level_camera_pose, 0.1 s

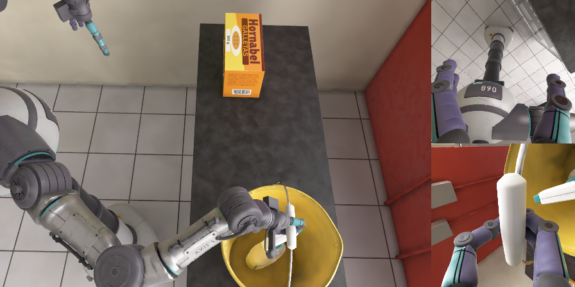R 179 679 156, 74 67 -1, -67 74 1, 0, tips 0 -1 92, 8 9 95, -8 10 96. L -243 513 500, 0 100 0, 70 0 -72, 83, tips 0 50 96, 8 -49 97, -8 -49 97. Camera 1077, 2 89 45, 100 -2 0
R545670289574567499433574501000t500500500i500500500m500500500 L439628375500600500570500428083t500500500i500500500m500500500

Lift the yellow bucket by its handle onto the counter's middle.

R544665289574567499433574501000t500506497i500487494m500486493
